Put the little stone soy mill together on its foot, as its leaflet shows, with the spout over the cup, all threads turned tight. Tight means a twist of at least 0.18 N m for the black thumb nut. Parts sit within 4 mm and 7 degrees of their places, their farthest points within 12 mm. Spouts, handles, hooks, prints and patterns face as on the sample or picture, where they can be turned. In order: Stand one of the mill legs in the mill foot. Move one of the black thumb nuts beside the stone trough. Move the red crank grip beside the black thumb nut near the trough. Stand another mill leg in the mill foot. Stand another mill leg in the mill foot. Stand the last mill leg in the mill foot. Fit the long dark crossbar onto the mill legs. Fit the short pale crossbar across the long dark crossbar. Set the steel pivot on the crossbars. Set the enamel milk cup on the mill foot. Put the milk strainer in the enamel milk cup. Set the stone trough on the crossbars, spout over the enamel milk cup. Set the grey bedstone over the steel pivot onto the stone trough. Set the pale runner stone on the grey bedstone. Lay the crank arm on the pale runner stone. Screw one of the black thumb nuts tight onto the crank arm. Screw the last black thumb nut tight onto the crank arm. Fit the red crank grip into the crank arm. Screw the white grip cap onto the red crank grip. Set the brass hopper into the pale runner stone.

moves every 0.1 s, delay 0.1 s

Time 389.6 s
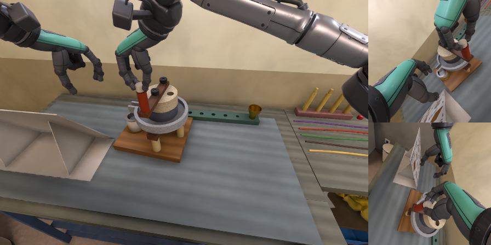C543 R474553342501600500412501547015t515531624i524561625m506560625r490543556l478542551e567524292 L437554346499600500453500412060t515491625i524416626m506416625r490459566l478461559e378530259 E508538

Rt500499500i500502500m500502500
Rt500499500i500502500m500502500
Rt500498500i500503500m500503500
hold
hold
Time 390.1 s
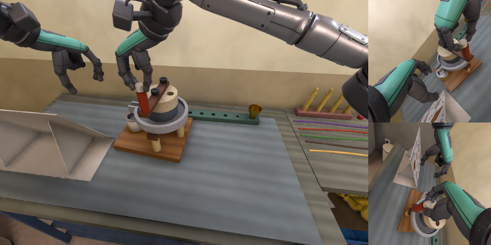C543 R474553342501600500412501547021t515528624i524564625m506563625r490543556l478542551e567524292 L437554346499600500453500412060t515491625i524416626m506416625r490459566l478461559e378530259 E508538

Rm500502500r500499504l500498504
Ri500501500l500499503
R501498500r500498507l501498506
R500496500500500501500r500499503
R500496499t500505500i500496500m500496500r500499506l501499505
R500499499500500501500
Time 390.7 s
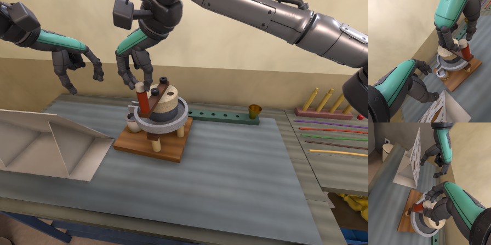C543 R474552342501600500412501547024t515528624i524566625m506566625r490541562l479540556e567524292 L437554346500600500453500412060t515491625i524416626m506416625r490459566l478461559e378530259 E508538

Rt500505500i500495500m500496500
Rt500499500i500495500m500495500
Rt500499500i500497500m501500500
Rt502518495i498493498m500493497r500500499l500500499
R500502500t504535485i497487494m499487493r500500497l500500497
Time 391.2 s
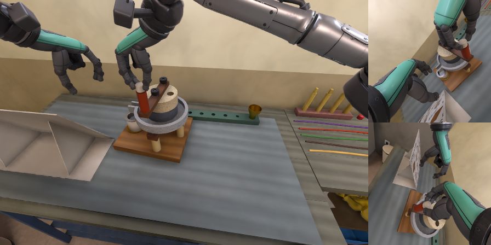C543 R474552342500600500412500547017t515529625i524560626m506561626r490540566l479539559e567524292 L437554346499600500453500412060t515491625i524416626m506416625r490459566l478461559e378530259 E508538

R500504500t506545475i496480490m499481489e500498500
R500506500t506543476r500500497
R500509500i496478491m498479490r500500497l501501498
R500512500499500500500i495479491m494477488l501501498
R500514501t511541478i494481492m494476488r500500497l501501498
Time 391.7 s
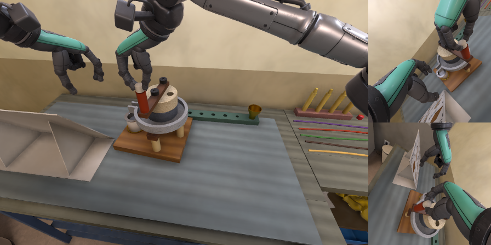C543 R474553342499600501412499547012t511534623i526559624m511563625r490540562l479540556e568524292 L437554346499600501453500412060t515491625i524416626m506416625r490459566l478461559e378530259 E508538

R500514502t512540477r500500497l500500498
Rt511541477m497478489l500500498
R502510504i497479491r500501497l500500498
R502505505
R502500504t503524491i499488496m496488495r500500499
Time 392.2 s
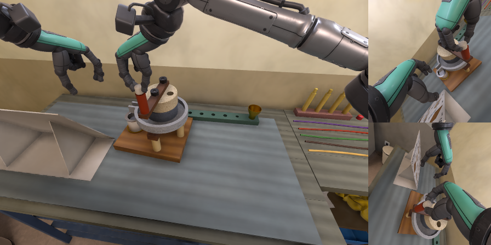C543 R474554342499600500412499547014t513533624i522561625m510562624r490540558l479540553e568525293 L437554347499600501453500412060t515491625i524416626m506416625r490459566l478461559e378530260 E508538

R501500502t500501500i501500500m497498500r500499501l500500501
R500500500t500499500i501500500m498500500
Rt500499500i500501500m499502500r500500501
Rt500499499i499502499m499502499
Rt500499499i499503499m499503499
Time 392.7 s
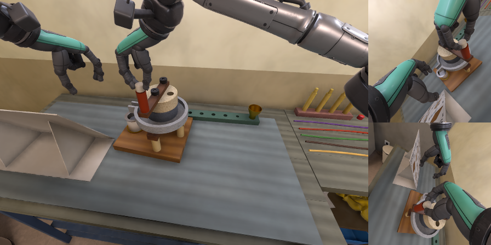C543 R474552342499600500412500547018t512530624i522562626m507563625r491540558l478540553e568524292 L437554346500600500453500412060t515491625i524416626m506416625r490459566l478461559e378530259 E508538

Rt500498499i500504500m500504500
Rm500502500
Rt501497501i501501501m500500501r500500502l500500502
Rt502498501i501499500
Rt503499501i501499500r499501504
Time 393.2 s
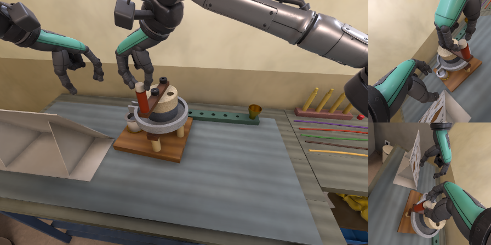C543 R474553342499600500412500547024t512528623i522567625m507566624r491540559l478540554e568524292 L437554346500600500453500412060t515491625i524416626m506416625r490459566l478461559e378530259 E508538

R500501500t502505501i501495500m500496501r499500506l501499505
R499502500m500495500
R499503500t501505500i501495500m500495500
Rt500501500i500494500m500494500
Rt501504499i500498500m500499500
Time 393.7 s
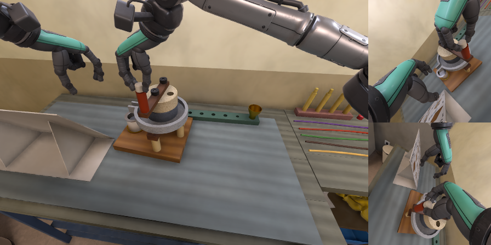C543 R474553342499600499412500547017t515530625i524562626m507561626r490540566l479539559e567524292 L437554346499600500453500412060t515491625i524416626m506416625r490459566l478461559e378530259 E508538

Rt501508498i499498499m499498499r500500498l500500499
R500500500r500500497l500500497
R500499500t501509498i499496499m500497499
R500497500m500497499r500500497
R500496500l500501498
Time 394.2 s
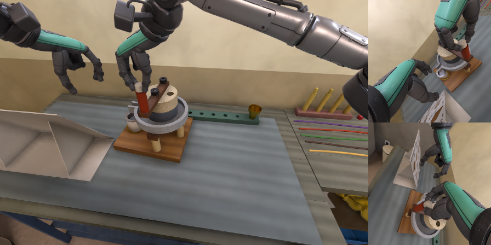C543 R474553342499600499412500547015t515531625i524562626m506561626r490540563l479539557e567524292 L437554346499600500453500412060t515491625i524416626m506416625r490459566l478461559e378530259 E508538

hold
Rt500507498r500501498l500501498
R500499500
hold
hold
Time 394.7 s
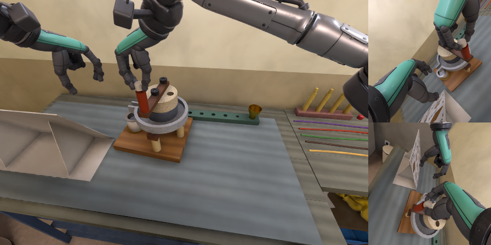C543 R474552342499600499412500547015t515531625i524561626m506561626r490541560l478541554e567524292 L437554346499600500453500412060t515491625i524416626m506416625r490459566l478461559e378530259 E508538

hold
R500502500
R500504500
R500504500
hold
hold
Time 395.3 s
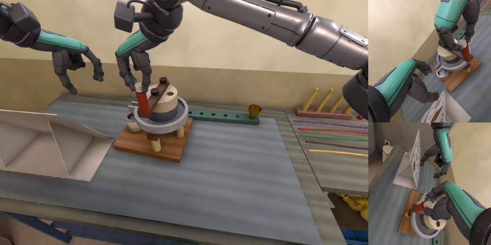C543 R474554342499600500412500547015t514531625i524561626m506561626r490541560l478541554e567524292 L437554346499600500453500412060t515491625i524416626m506416625r490459566l478461559e378530259 E508538

Rt500506499i500497499m500498499
Rt500502500i500499500m500499500
Rt500499500i500501500m500501500
Rt500499500i500502500m500502500
Rt500498500i500502500m500502500
Rt500498500i500503500m500503500
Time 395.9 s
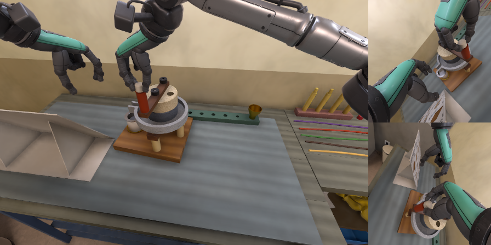C543 R474554342499600500412500547017t514530625i524562626m506561626r490541560l478541554e567524292 L437554346500600500453500412060t515491625i524416626m506416625r490459566l478461559e378530259 E508538

Rt500496500i500505500m500505500r500500501l500500501
Rt501498500m500504500r500500502l501499502
Ri500502500r500499504l501498503
Ri500500499r500499504l501499503
Rl500499502
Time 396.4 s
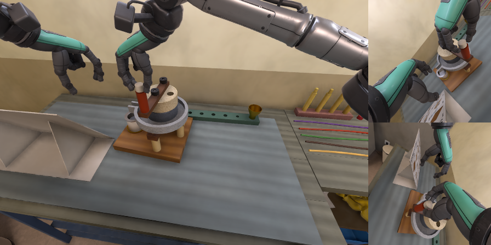C543 R474554342499600499412500547026t515526625i524567626m506567626r490540563l479539557e567524292 L437554346500600500453500412060t515491625i524416626m506416625r490459566l478461559e378530259 E508538

R500496500r500500502l500500502
R500494500t500505499i500497500m500496499
Rt500507499i500496500m500494499
Ri500496500
Rt500499500i500495500m500495500
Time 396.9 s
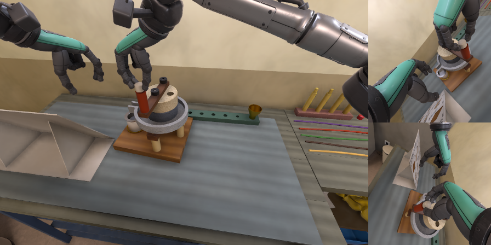C543 R474552342500600500412500547018t515530624i524564625m506563625r490540566l478539559e567524292 L437554346500600500453500412060t515491625i524416626m506416625r490459566l478461559e378530259 E508538

Rt500499500i500496500m500501500
Ri500497500
R500501500t502519495i499494498m500494497r500500499l501500499
R501503500t504532487i498489495m499486494r500500497l501500497
R501506500t503524491i498492496m499490496
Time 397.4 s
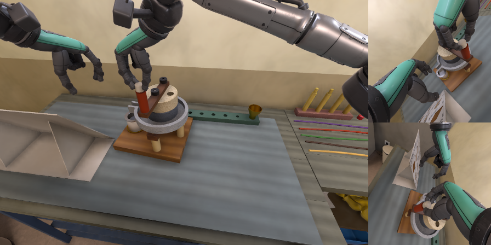C543 R474552342499600500412500547015t515531624i524560625m506561624r490540565l479539559e567524292 L437554346500600500453500412060t515491625i524416626m506416625r490459566l478461559e378530259 E508538

R500509500t503525490i498489496m499490496r500500497
R500512500t503527489i497486495m500487495r500500497l501501498
R500515501t504531486i497484494m500485493l501501498
R500516502t504535483i496481492m500484492r500500497l500501498
R501514503t505539479i496480491m500483491r500500497l500500498
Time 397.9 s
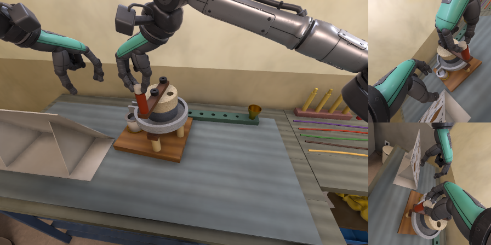C543 R474555342499600500412499547011t515534623i524562625m505557623r490540561l479540555e568525293 L437554347499600501453500412060t515491625i524416626m506416625r490459566l478461559e378530260 E508538

Rt506539478i496477490m500488494l500500498
Rt506538479m499489495r500501498l500501498
Rt507532483i497471488m498493497r500501498
Rt505524487i500488496l500501499
Rt504520490i500492497m500493498r500501499l500501499
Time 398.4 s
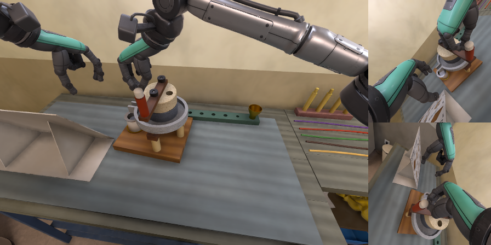C543 R474557342499600500412500547000t515550618i522551621m504549619r490541557l479541552e568526292 L437554346500600500453500412060t515491625i524416626m506416625r490459566l478461559e378529259 E508538

Rt500488507i501510503m503508506r500499509l500498508
Rt500489507m503507506
Ri501507502m502504505
Rt499491505m501501503
Rt499500500i499494499m500499500r500501500l501500500
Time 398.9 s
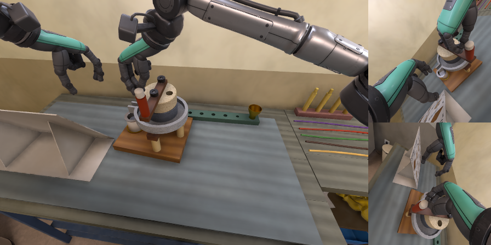C543 R474557343499600499412500547000t517551621i524562625m506549623r490540566l478539560e568526292 L437554346499600500453500412060t515491625i524416626m506416625r490459566l478461559e378529259 E508538

Rt502517491i497484495m499492495r500500498l501500497
Rt504530479i496477490m499485489r500500497
Rt505530479i496478490m499485490r500500497
Rt505525482i497480491m500488492r500500497l501500497
Rt503516489i498485494m500497499r500500497
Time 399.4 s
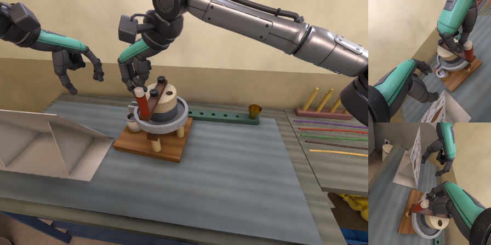C543 R474557342499600500412500547000t516558618i524557624m505541618r491540563l479539557e568526292 L437554346499600500453500412060t515491625i524416626m506416625r490459566l478461559e378530259 E508538

Rt502508495i497491497m500500501r500500497
Rt501500500i499495499m500504503r500500497l500500498
Rt500492504i499499501m500508504r499500497l500500498
R500499498t499487505i500501501m500510505l500500498
R499493498r499501498l500501499e500494499
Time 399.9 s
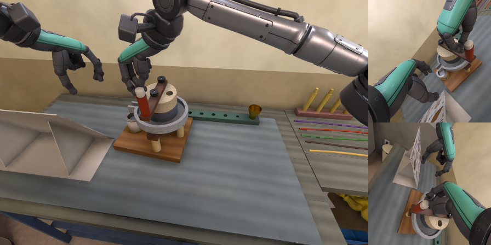C543 R474557343499600499412500547000t516556619i525559626m505543620r490540559l479539553e568526292 L437554346499600500453500412060t515491625i524416626m506416625r490459566l478461559e378530259 E508538

R499491497r500502500
Rr500502501l500501501
Rt500501499i499494498m499503502r500501502l500500502
Rt502516490i497486495m499497498
R500499499t504526480i496480491m498491493r500501499l500501500
